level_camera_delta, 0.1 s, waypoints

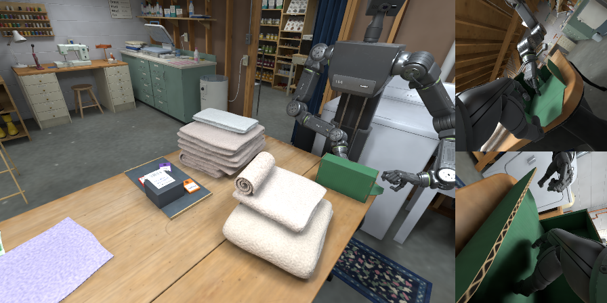R 560 641 869, -37 90 -23, 53 -1 -85, 49, tips 11 -3 104, 12 80 105, 5 37 62, -8 34 55, -18 33 50. L 729 612 780, -59 80 8, 70 56 -45, 21, tips 14 -16 90, 14 -62 91, 5 -37 63, -8 -34 55, -18 -33 50. Base. Camera 654, 2 51 86, 100 -3 0

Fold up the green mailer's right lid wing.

R498514501502499499485t512506501i510504500m500500500l500500500 L498542500499500499501t500500500i500500500m500500500r500500500l500500500 B500500500
